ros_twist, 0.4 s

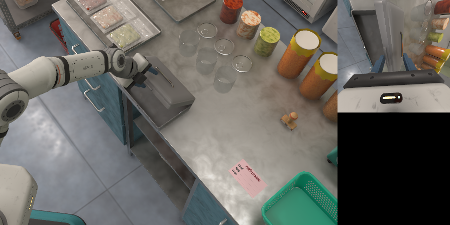R 489 554 183, 46 32 -83, 59 59 56, 52. Camera 566 -138 1267, 1 46 -89, 99 11 6

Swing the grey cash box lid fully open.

twist: {linear: {x: 0.029, y: 0.035, z: 0.029}, angular: {x: -0.34, y: 0.36, z: 0.01}}
gripper: {position: 0.052}
